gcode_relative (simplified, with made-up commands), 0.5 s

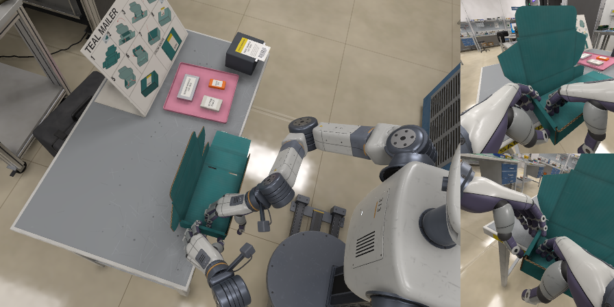R 455 45 24, -1 34 -94, 100 9 3, 76, tips 15 1 124, 21 92 125, 4 92 125, -13 90 122, -28 94 107. L 491 84 53, 1 -57 -82, -97 19 -15, 53, tips 15 -13 125, 26 -86 125, 2 -76 124, -13 -81 122, -28 -83 109. Base. Camera 435 288 994, 7 -44 -89, -95 -30 7

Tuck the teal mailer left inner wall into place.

T1 G91 G1 X0.0 Y0.0 Z0.0 A0.0 B0.0 C0.0 S76.9
T1 M100 (thumb) 0.2 -1.6 0.0
T1 M100 (index) -0.5 1.0 -0.3
T1 M100 (middle) 0.0 1.3 0.0
T1 M100 (ring) 0.3 3.5 -0.2
T1 M100 (little) 0.0 0.9 -0.5
T2 G91 G1 X0.0 Y0.0 Z0.0 A0.1 B0.3 C0.2 S50.4
T2 M100 (index) -1.1 6.0 -1.7
T2 M100 (middle) 2.9 -5.0 0.0
